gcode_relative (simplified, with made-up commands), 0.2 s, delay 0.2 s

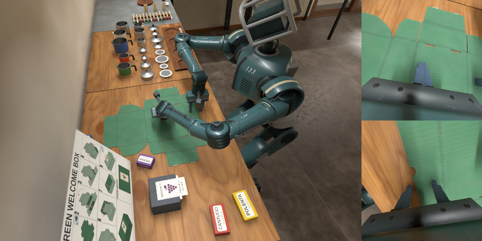R 328 -48 794, 6 0 -100, 100 1 6, 50. L 515 -55 798, 1 -64 -77, -100 0 -2, 0. Base. Camera 574 838 1685, -12 -67 -73, -98 20 -2

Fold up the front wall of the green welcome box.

T1 G91 G1 X9.6 Y-0.7 Z0.6 A0.0 B0.0 C0.0 S49.6
